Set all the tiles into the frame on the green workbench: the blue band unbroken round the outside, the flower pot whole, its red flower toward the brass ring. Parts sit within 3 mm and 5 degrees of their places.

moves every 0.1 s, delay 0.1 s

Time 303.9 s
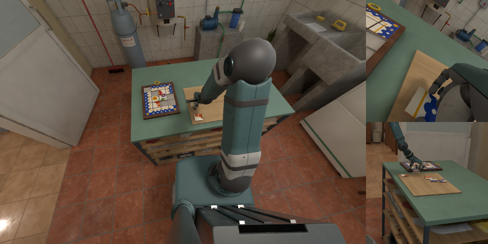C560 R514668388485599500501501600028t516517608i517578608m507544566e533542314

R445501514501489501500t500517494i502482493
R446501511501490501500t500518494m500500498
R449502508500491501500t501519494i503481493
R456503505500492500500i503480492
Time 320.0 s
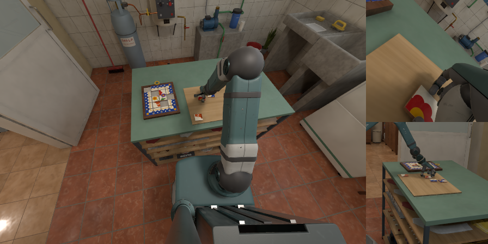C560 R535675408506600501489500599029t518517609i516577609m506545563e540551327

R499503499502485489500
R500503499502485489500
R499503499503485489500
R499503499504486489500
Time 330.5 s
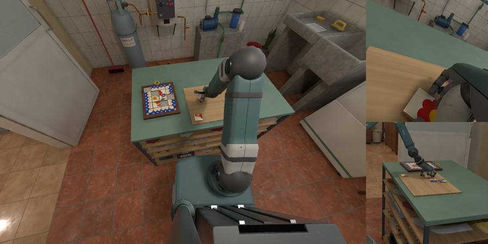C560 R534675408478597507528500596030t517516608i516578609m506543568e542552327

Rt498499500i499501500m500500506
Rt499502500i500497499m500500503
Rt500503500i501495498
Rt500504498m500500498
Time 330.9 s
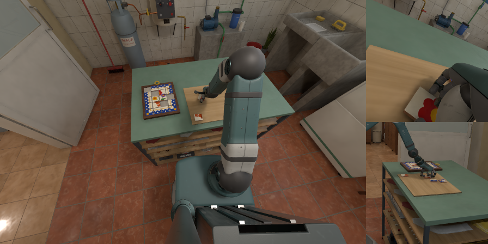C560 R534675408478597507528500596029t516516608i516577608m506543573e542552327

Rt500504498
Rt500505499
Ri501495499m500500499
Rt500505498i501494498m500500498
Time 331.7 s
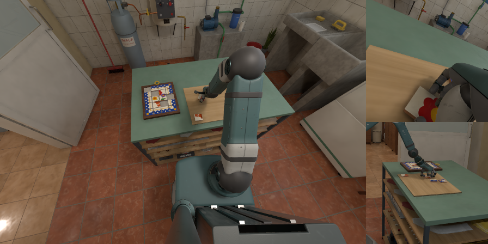C560 R534675408478597507528500596028t517518607i516578608m506543570e542552327

R500496500
R497491501500499500500t500509498i501489497
R492487503500498500500
R478487509500496500500
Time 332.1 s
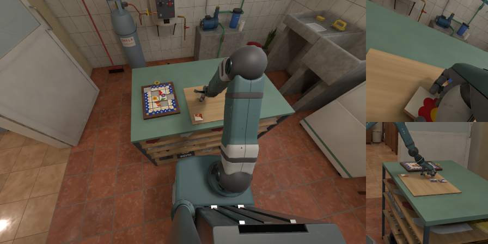C560 R534672408478597507528500596028t517518607i516578608m506543569e542550326

R464490514500493500500t500511497i502488497m500501499
R453493516500491500500
R447495516500491500500t500512497i502487496m500500499
R444496514500491501500
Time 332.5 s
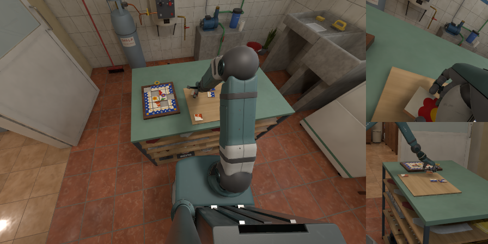C560 R515668414477597504516500599028t517518607i516578608m506544568e534551326

R443498513500491501500t500513496i502486495m500500499
R442499510500491501500
R442499507500491501500t500514496i502484495m500500499
R441499505500490500500
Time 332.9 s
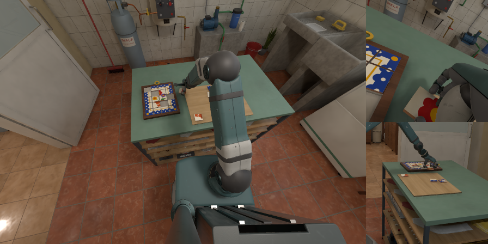C560 R495668418476597501505501600028t517518608i516578608m506544567e527555328

R441499503501491500500t500515495i503483494m500500499
R441501500501491501500
R442502498500492501500t500517494i503482494m500500499
R443502496500492501500
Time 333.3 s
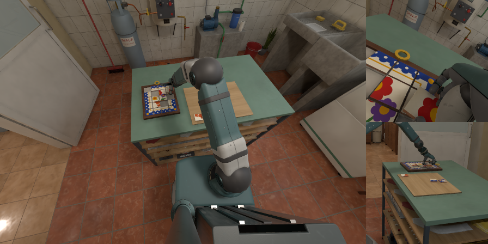C560 R468668419476597497490500599028t517518608i517578608m506544566e515562330

R446502495500492501500
R453503494501493501500t500518494i503480493m500501499
R463503494500494501500
R475503495500496500500t500519493i503479492
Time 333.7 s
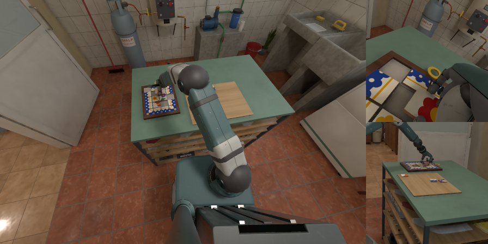C560 R449669417476597495480500598028t517518608i517578608m506545565e506568329

R485504497
R493502499t500520492i503478491m500500499
hold
R500500499t500521492i503477491m500500499
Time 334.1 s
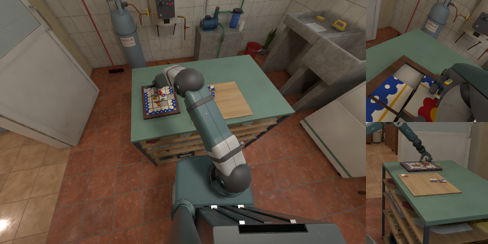C560 R445670416476597494478500598028t517518608i516579608m506545564e505570329

R500500499
R500500500501499500500t501522491i504476490m500500499
R500502500501496497500
R500505500501494495500
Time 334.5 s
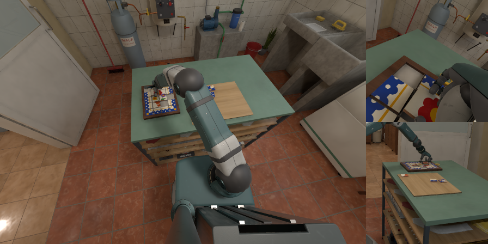C560 R445671416478597495476500597028t517518608i516579609m506545563e504570330

R500506500501495496500
R500505500
R500503500
R500503500
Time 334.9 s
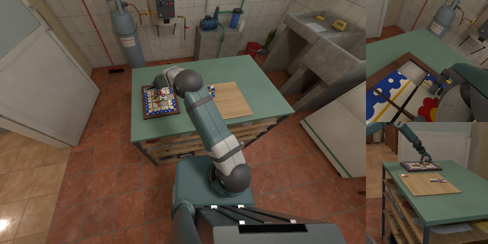C560 R445673416481598495472500596028t517519608i517579609m506545563e504571330

R500503500
R500503500t500520492i503478491m500500499
Rt499517493i502481493
Rt499514494i502483494
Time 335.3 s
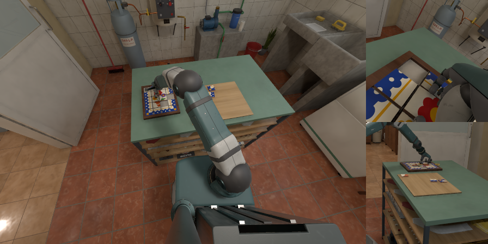C560 R445674416481598495472500596028t517519608i516579609m506545562e504572331

Rt499512495i502485495
Rt499511496i502486496
Rt499510496i502487496
Rt498509497
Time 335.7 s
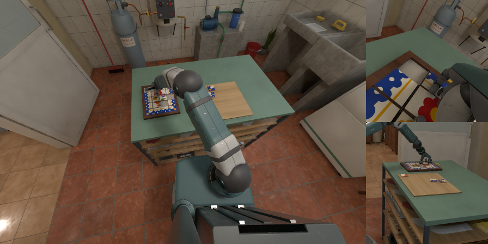C560 R445674416481598494472500596028t517519607i516579609m506545562e504572331

Rt499507498i501491498
Rt500502499i500497499
Rt500499501i499501502
Rt500497502i500504505
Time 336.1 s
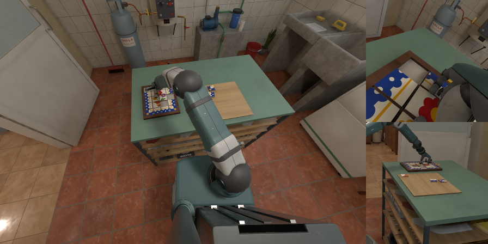C560 R445674416481598495472500596029t517518607i516579609m506545562e504572331

Rt499496503i499505507
Rt500496503i500505506
R500503500t500498502
Rt500499501i500507503
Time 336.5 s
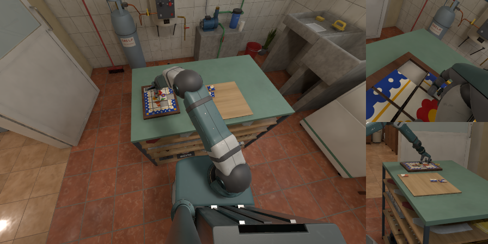C560 R445673416481598496472499596032t517514610i516578614m506545562e504571331

Ri499508503
R499504500i499509503
R499502500i499510502
R503497499i499511502
R509491497499501499500i499512502
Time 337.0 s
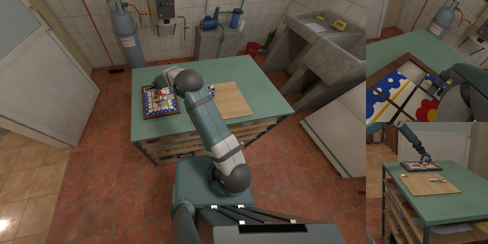C560 R445673416481598495472499596033t516514611i516579616m506545562e504571330

R523488493i499511501
R536489488500502498500t499500498i499497494m500499512
R545491484500502497500i500491493
R549494482500502497500t499500499i500492495
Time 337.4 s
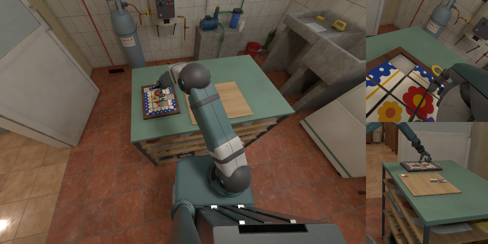C560 R459668411483599496474499597035t516514609i515584613m506543571e511561327

R551496479501503497500t500505499i501494501m500500502
R551497477501503497500t500500499i500498499m500500501
R550498476500502497500t500499500i500499498
R549499475500502496500
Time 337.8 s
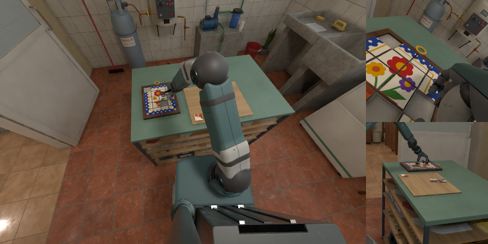C560 R480667402487599498478499597031t516515608i515579611m506544574e520550321

R548500472500503496500
R547500470500503497500
R546501468500503497500
R545501467500503496500
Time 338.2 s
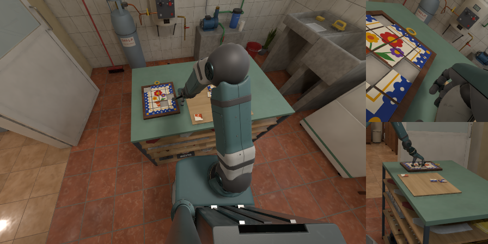C560 R499667390491600500482499598033t515514609i515580610m506544574e528543314

R543502465500503496500
R542503464500503496500
R539504463499503496500
R536505464499502496500
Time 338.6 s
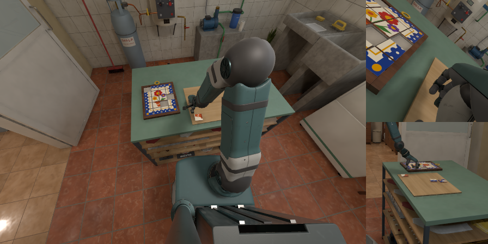C560 R516668375496600500486499599033t515514609i515580610m506544574e534537308

R529506468500502497500
R523507474500502498500
R515507483
R509506490499501499500
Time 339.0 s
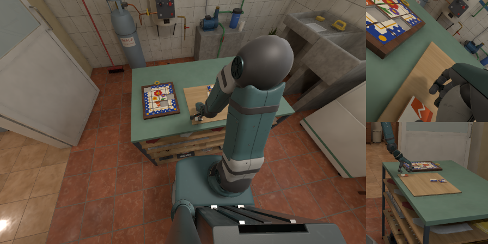C560 R526670364499600501488499599033t515514609i515580610m506544574e537535305

hold
hold
R501500500
hold
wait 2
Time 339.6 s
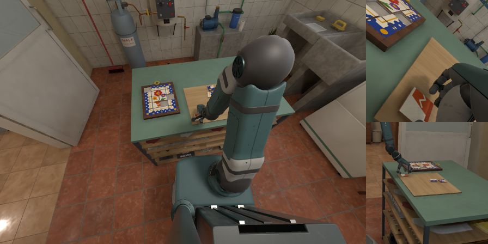C560 R527671363499600500489500599033t515514609i515580610m506544574e538536305

R500505501
R500511502
R500512501
R500509501
hold
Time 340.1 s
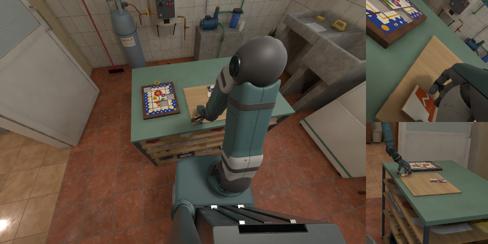C560 R527675363499600500489500599033t515514609i515580610m506544574e537538310

R500502500
hold
Rt500504499i500496499
Rt501514497i502487496m500500497
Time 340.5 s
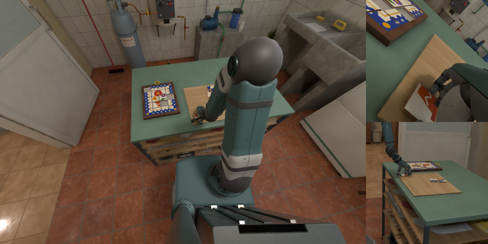C560 R527676363499600500489500599033t515514609i515580610m506544574e537539311

Rt502522494i504479493
Rt502523494i504479492m500500497
R500500501500498498500t502522493m500500497
R499501503501494496500m500500497
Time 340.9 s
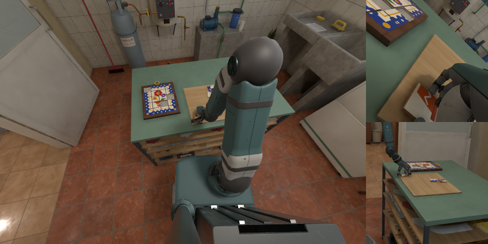C560 R527676363499600500488500599028t516517608i517577609m506544571e537539311

R499501506501490494500m500500497
R498500508502488492500i502480492m500500497
R498500509503486491500
R498501508503486490500t501520494m500500497
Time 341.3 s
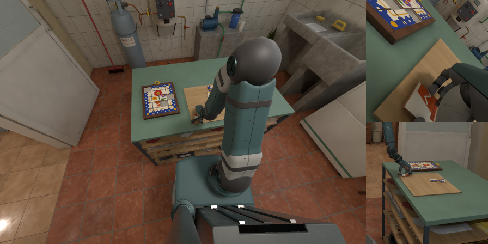C560 R526676366509600503474500597028t517517608i516577609m506544567e536539311

R497501508503486490500
R497502508504486490500m500500497
R497502508505486490500
R498502508505486490500
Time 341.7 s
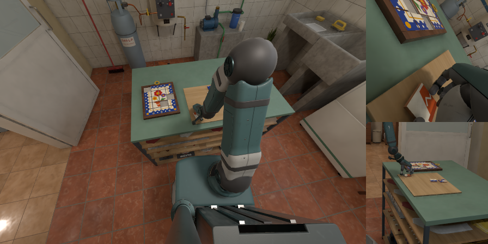C560 R526675369521597511455500589028t517517608i516577609m506544564e535540312

R498502508506486490500m500501499
R498502508507487490500
R498502507507487490500i503481493
R498503506507487490500
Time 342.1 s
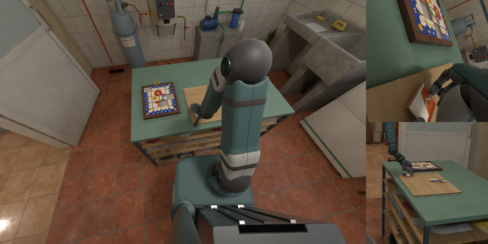C560 R525675373531592525439499579029t516517608i516577609m506545563e534541314

R498503506508488490500
R498502506509488490500
R499502506510489491500
R499502505511490491500
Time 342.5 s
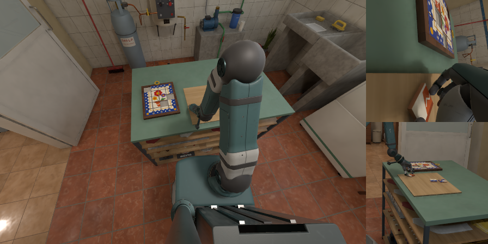C560 R525675376538583542426500567028t516517608i516577609m506545563e532544317

R499502504510491492500
R499502503508493493500
R500502502506496495500t501510498i502490498
R500501502503498498500t500501500i500500501
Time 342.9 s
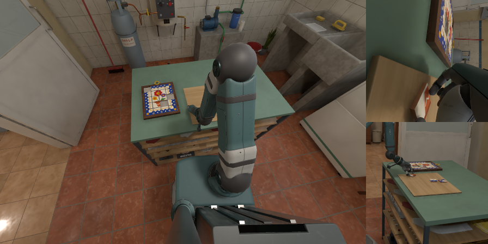C560 R524674378540572556419500558028t516517608i516577609m506545563e531547321

Rt499498502i499502504
Rt499498504i499503505
Ri500502503
Rt500499502
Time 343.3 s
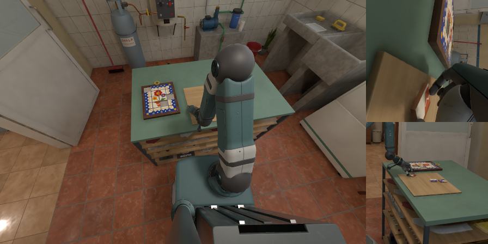C560 R524675378540571558418500557032t514515612i515579613m506545563e531547321

Rt500499501
R500498500
R500494500
R500490499500501501500t501500500m500500501
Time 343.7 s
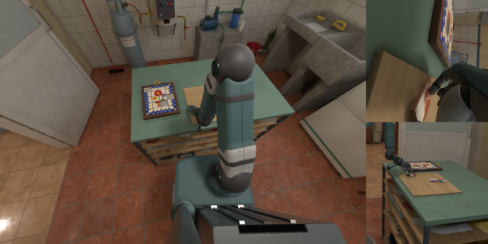C560 R524674378540571558418500557033t514514613i516579613m506545563e531546320

R501489500499503504500t501499500i500502500m500499505
R501493500498507508500m500500506
R501497500497509512500t500500499i500501500m500499510
R501498500497511514500t500506498i500494499m500500505
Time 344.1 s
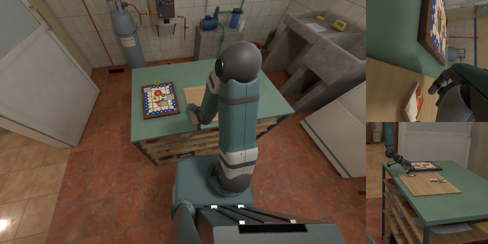C560 R524671378537577552424493564034t515513612i516581613m506544570e532543317

R501499500497512515500t500502499i500498500m500500504
R501499500497512515500t501507498i501493498m500500499
R501500501497512514500t501511498i502490497m500500497
R501499501497512514500t501511498i502489497
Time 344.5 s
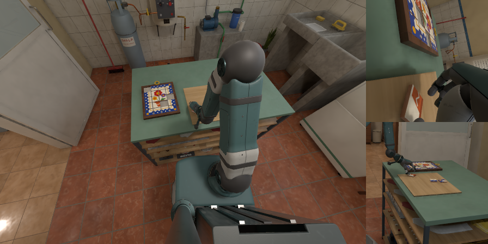C560 R524671378528586543438482577022t516521610i517572611m506544571e534543316

R501499500497512515500t500493499i499507499m500500503
R501499500497512515500
R501500500497512514500
R501500500497512514500
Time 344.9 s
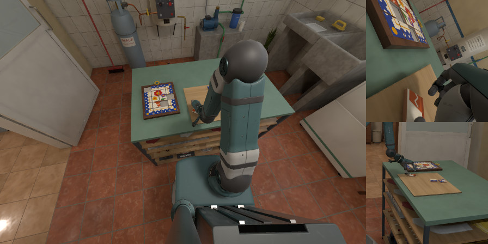C560 R524671378516592535457474587030t516515609i516578610m506544574e535543316

R501500500497512515500
R501500500498512515500
R501500500498512514500
R501500500497512514500
